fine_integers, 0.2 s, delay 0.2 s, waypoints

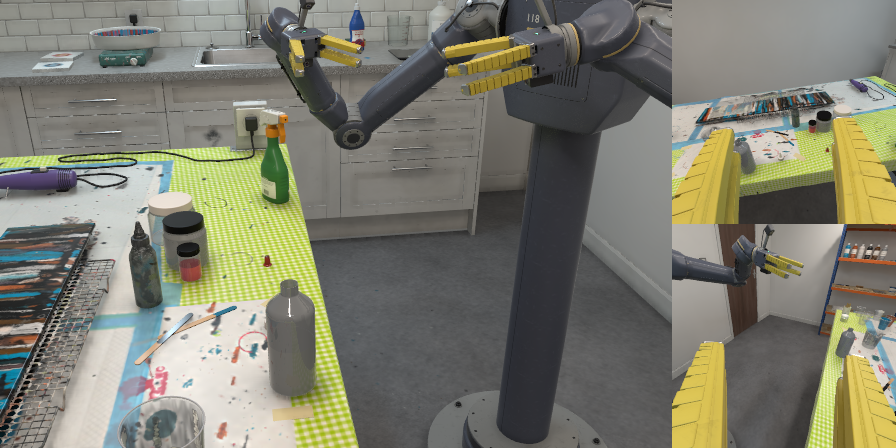R 487 -274 353, 15 98 -15, 99 -16 -3, 110. L 586 144 413, 79 -57 -21, -59 -81 0, 95. Camera 1332 784 610, -57 -71 -42, -78 63 -1
48726,-27394,35263,-14585,-12109,-12156,11011,58638,14445,41257,20713,-6724,16807,9549

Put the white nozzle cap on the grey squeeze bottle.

48731,-27389,35259,-14583,-12110,-12152,11014,64180,12583,33293,18570,-6800,17290,8643
